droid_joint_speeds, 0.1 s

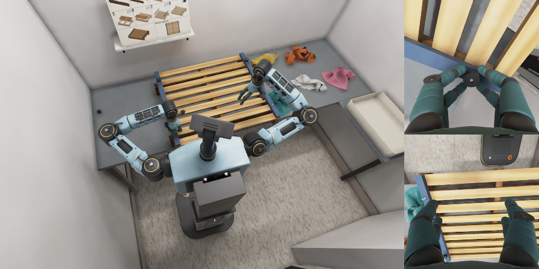R joints 145 80 -116 116 -69 111 128, 362 -350 315, 0 0 -100, 0 100 0, 112, tips 19 -66 131, 19 66 131, -19 66 131, -19 -66 131. L joints 89 43 -87 125 91 -92 108, 363 106 155, 0 0 -100, -89 -45 0, 18, tips 19 17 131, 19 -17 131, -19 -17 131, -19 17 131. Torso joints 678. Base. Camera -266 125 1245, 45 -14 -88, -26 -96 2

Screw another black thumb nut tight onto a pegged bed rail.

[-0.01, 0.02, -0.01, 0.02, -0.02, -0.02, 0.00, 0.00, 0.000, 0.000, 0.000, 0.000, 0.000, 0.000, 0.000, 0.000, 0.000, 0.000, 0.000, 0.000, 0.08, -0.01, -0.12, -0.02, 0.03, 0.08, 2.03, 0.91, 0.000, -0.020, 0.000, 0.000, 0.025, 0.000, 0.000, 0.020, 0.000, 0.000, -0.021, 0.000, 0.010, 0.000, 0.000, 0.00]
